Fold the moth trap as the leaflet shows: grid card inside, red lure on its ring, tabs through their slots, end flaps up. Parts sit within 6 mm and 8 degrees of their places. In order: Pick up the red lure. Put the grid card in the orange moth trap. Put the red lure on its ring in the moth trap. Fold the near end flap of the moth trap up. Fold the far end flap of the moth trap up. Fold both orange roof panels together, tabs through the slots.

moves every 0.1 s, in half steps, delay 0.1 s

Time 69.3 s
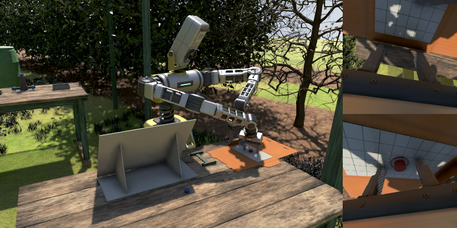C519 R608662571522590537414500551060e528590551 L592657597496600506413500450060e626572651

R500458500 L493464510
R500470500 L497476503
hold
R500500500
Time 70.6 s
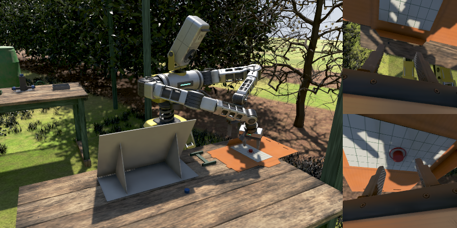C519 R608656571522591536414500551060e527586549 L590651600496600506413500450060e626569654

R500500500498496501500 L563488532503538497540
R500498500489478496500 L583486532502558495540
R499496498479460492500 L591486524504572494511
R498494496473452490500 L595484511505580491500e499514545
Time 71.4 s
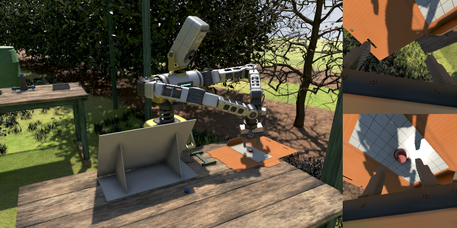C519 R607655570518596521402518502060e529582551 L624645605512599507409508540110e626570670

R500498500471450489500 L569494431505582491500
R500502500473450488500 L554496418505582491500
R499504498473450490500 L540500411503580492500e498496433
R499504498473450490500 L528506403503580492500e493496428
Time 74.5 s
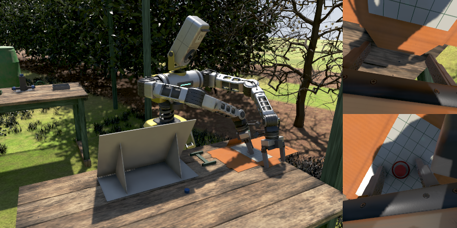C519 R609662570541590489474500403060e527582549 L627663536514596476586500550110e613585616

R502524499
L504508500501500502500
hold
hold
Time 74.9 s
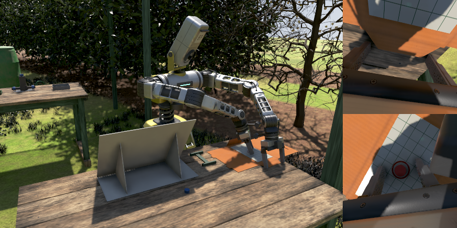C519 R609662570542590489474500403060e527583549 L627664536514596476586500550109e613586616

L504508500500500500479
hold
hold
R503504497500500500500 L501504502
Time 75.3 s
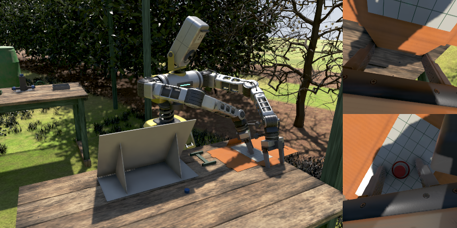C519 R609662570541590489474500403059e527583549 L628664535515596475586500550093e613586616

hold
hold
hold
hold
R500506500501500502500 L500502504503500501517
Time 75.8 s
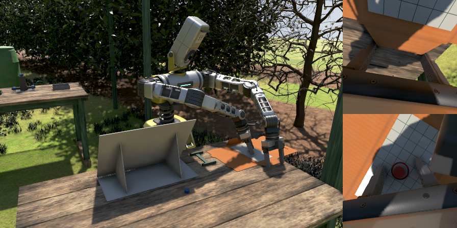C519 R610662570542590489474500403060e527583549 L628664535514596475586500550089e613586616

L498500505503502501500
R497506503 L495500504
R494506507 L498500505
R497508508 L498500505
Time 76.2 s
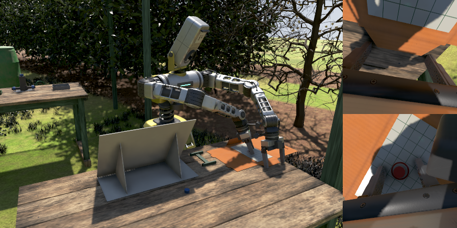C519 R610662570541590489474500403060e527583549 L627664536514596476587500549106e613586616

R500512504 L498502505
R501518502 L499506503
R503524501 L500510500
L500512500
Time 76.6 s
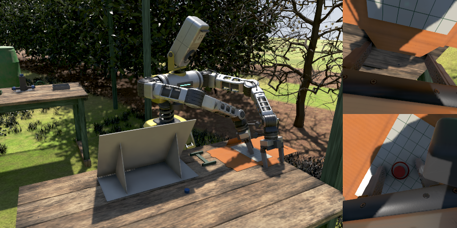C519 R609662570541590489474500403059e527583549 L627664537514596476587500549106e614586617

hold
hold
R501514502 L501500502505500502478
R498504501 L496492506509500505500
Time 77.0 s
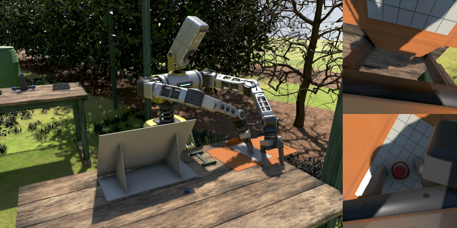C519 R609662570542590489474500403059e527583549 L627664537514596476587500550106e614586617

R497496499 L489486523514500507500
R499490498 L480486538519500509500
R500490500 L478494539520500510500
L481508535518500511500
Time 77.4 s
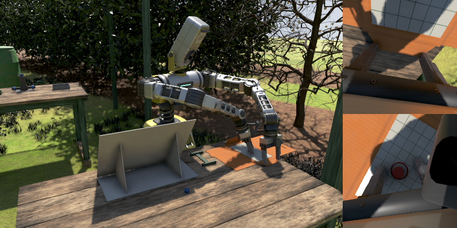C519 R609661570541591489474500403060e527582548 L624662542509598485587499550084e614584618

L489514523515500509500
L494514511
L494508507503500501500
L496504511
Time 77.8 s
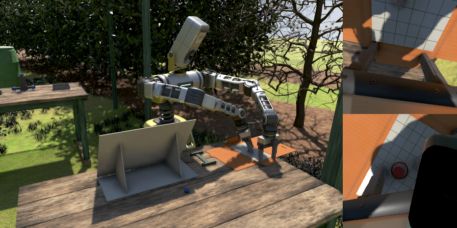C519 R609661570541591489474500403060e527582548 L621664547503600495587500550084e614585617

L495504509
L496504506
hold
L499502503
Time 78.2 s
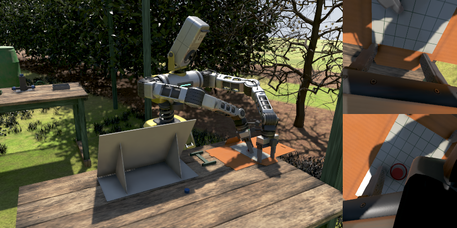C519 R609661570541591489474500403060e527582548 L620664548503600495587500550084e615585619

L502498499e497492495
L506492493
L515484471489500494500
L523482454480500490500
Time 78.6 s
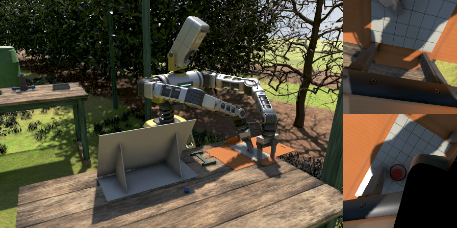C519 R609661570541591489474500403060e527582548 L621663548503600496587500550084e614584618

L527488453474500486500
L523494459474500486500
L513498476485500491500
L503500492495500498500
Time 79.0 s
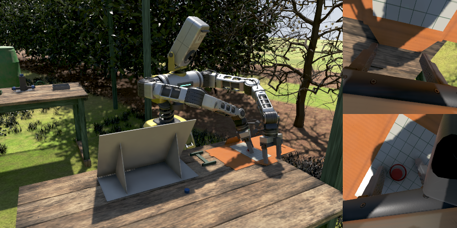C519 R609661570541591489474500403060e527582548 L626660538512597479587500550084e615584618

R500500500
hold
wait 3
L498502501
hold
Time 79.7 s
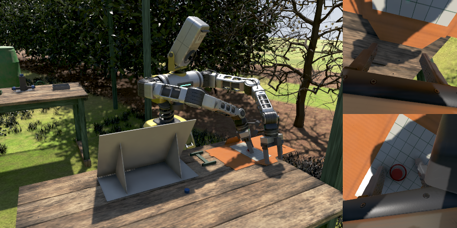C519 R609661570541591489474500403060e527582548 L626660537513596476587500550084e615584618

hold
hold
R498500505 L490502520511500506500
R493498510 L479504541523500511500
R492498512 L477508546524500513500e500496500
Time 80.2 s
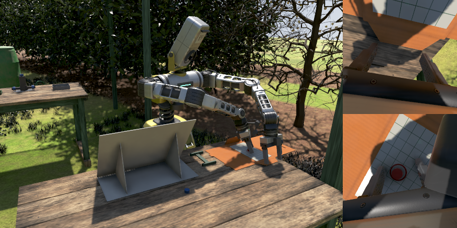C519 R609661570541591489474500403060e527582548 L625661539512597480587500550084e615584619

R493498510 L479510541520500510500e499494498
R493498510 L486510526514500507500e498504496
R492498510 L492510512508500503500e497506499
L496508506
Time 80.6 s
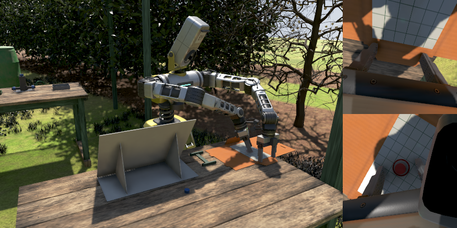C519 R607660573541591489474500403060e527581548 L621663547504600494587500550084e615583618

L496504506
L495502509
L495500509
L495500509
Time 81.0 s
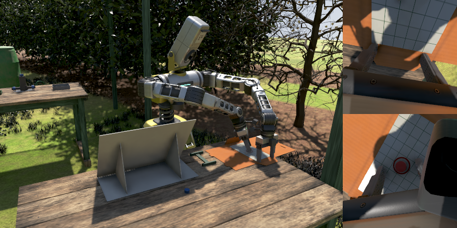C519 R606660574541591489474500403060e526580548 L620664549503600496587499550084e615584619

L497500508
hold
L500498500
L501494497
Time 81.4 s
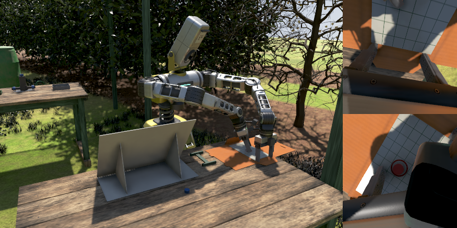C519 R606660574541591489474500403060e526580548 L619664551503600495587499550084e616583621

L503488492498500501500
L513484472489500496500
L525484453480500490500
L528490450475500485500
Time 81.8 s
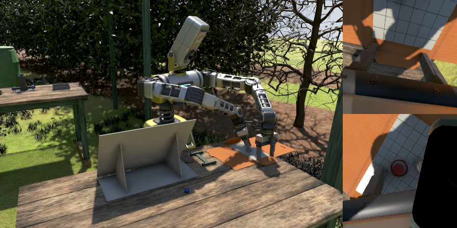C519 R606660574541591489474500403060e526580548 L620661548504600492587500550084e616583620

L525496458475500485500
R501500502 L515500475483500492500
Le501492502
hold
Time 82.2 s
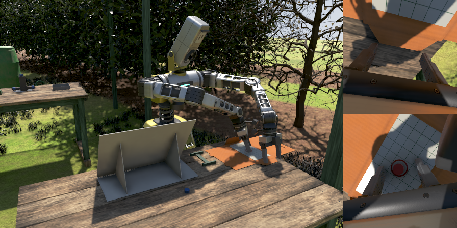C519 R607660574541591489474500403060e527580548 L626660539514596477587500550084e616583620

hold
R500504500 L498502501500500500524
R500508500 L501504502
R500510500 L501508502
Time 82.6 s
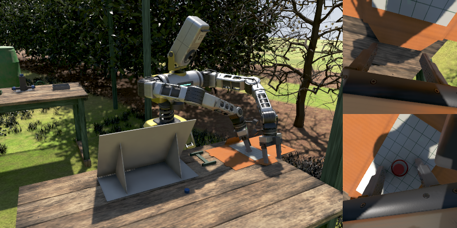C519 R607661574541591489474500403060e527580548 L626660539514596476587500550095e616582620

R502512499 L499510503
R502512499 L499512503
R500512500 L501514502
R500516500 L500516500
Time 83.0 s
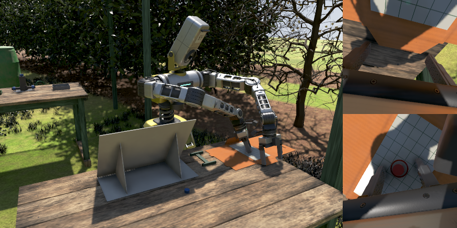C519 R607662574541591489474500403059e527582549 L625662540514596476587500550108e616583620

R500520500499500503500 L499514498
R500522500 L502510499
hold
hold
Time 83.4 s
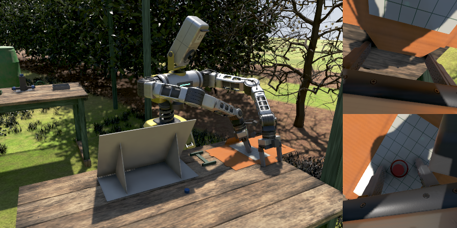C519 R607662574541590489474500403059e527582549 L625664540514596476587500550108e615584620

L504506498500500500480
hold
hold
L500508504
hold
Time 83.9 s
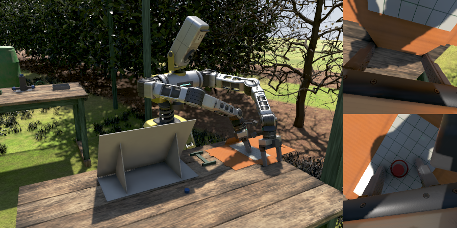C519 R607662574541590489474500403059e527582549 L626664539514596475587500550093e615584619

hold
L499506507
L499504507
L499498507
L497492508
L497490508
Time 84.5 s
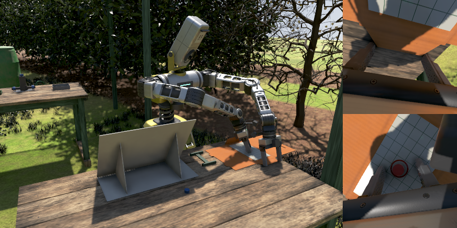C519 R607662574541590489474500403059e527582549 L626663539515596474587500550093e616584620

L497492508
L496490511
L496490511
L496494511
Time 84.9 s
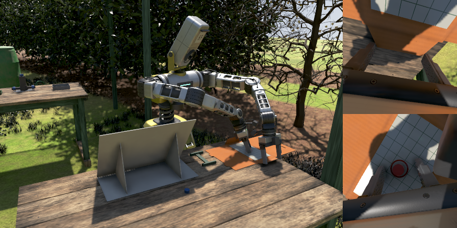C519 R607662574541591489474500403059e527582549 L625660539515596474587500550092e616583621

hold
hold
R500522500
hold
R502502499500500500500
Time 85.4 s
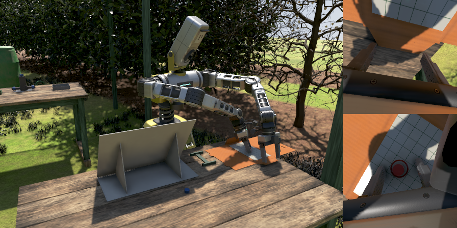C519 R607662574541590489474500403059e527582549 L625660541514596476587500550088e617582622

hold
hold
hold
hold
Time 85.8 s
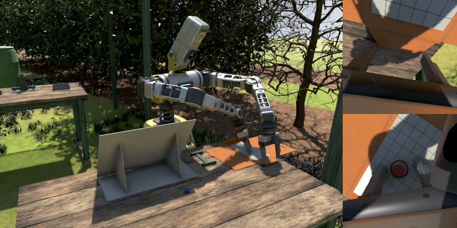C519 R607662574541590489474500403059e527582549 L625660541514596476587500550088e617582621

R498498501 L507502490500500500472
R498494501501500502500 L511504482
L511508477
R500498500 L509510481
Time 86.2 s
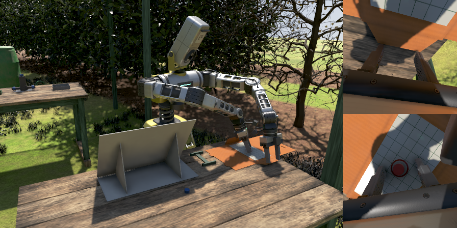C519 R607662574541591489474500403060e527581549 L626661538514596476587500550060e616583620

L506508489
hold
hold
hold
R500506500 L501506502
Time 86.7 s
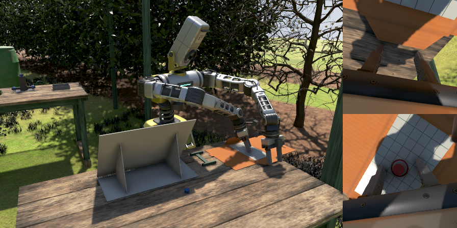C519 R607662574541591489474500403060e527581549 L627662536514596476587500550060e614585617

R502512499 L499512503
R502514499 L498512505
R502516499 L498506505
R502520499 L496504506
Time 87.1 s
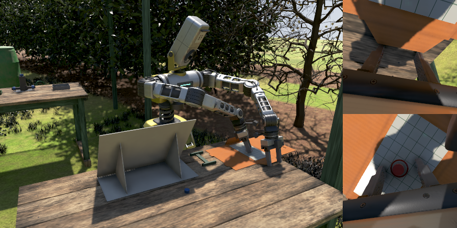C519 R607662574541591489474500404059e527582549 L627663537514596476587500550060e614586617

R502522499 L496502506
L497498508
L496492511
L494488511
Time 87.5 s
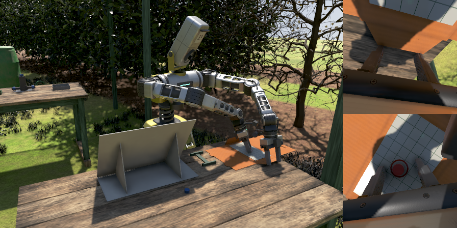C519 R607662574541591489474500404059e527582549 L627662537515596475587500550060e615585619

L493490514
L492490517
L491492518
L491494519
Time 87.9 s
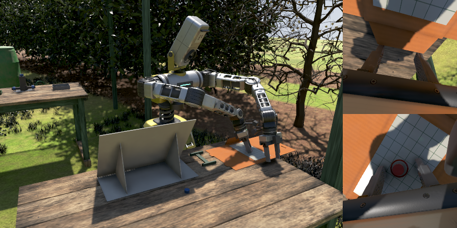C519 R607662574541591489474500404059e527582549 L626658539515595474587500550060e616582621

L490496520
L490502520
Re502512504 L490506520506500504500e503490507
R502520499 L490508522510500507500
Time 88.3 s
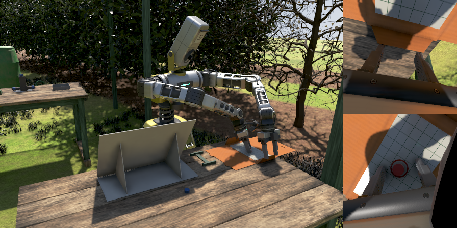C519 R607662574541591489474500404059e527582549 L624656542515596474587500550060e618580624

R502518499 L489510523514500507500
R502516499 L488514526515500509500
L487514524515500509500
L489518523515500509500
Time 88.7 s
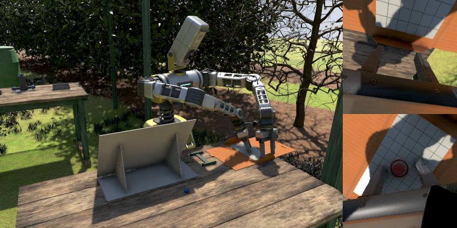C519 R607662574541591489474500403059e527582549 L621657547510598483587500550060e618579624

L491520518515500509500
L493522514512500508500
L497520508509500505500
L498518505
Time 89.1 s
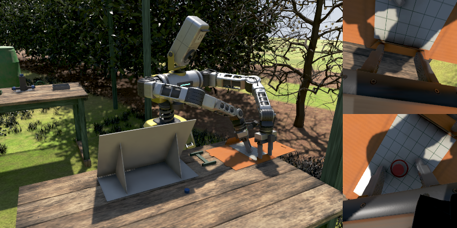C519 R607662574541591489474500403059e527582549 L619660550505600492587500550060e617581623

L499514503
hold
hold
hold
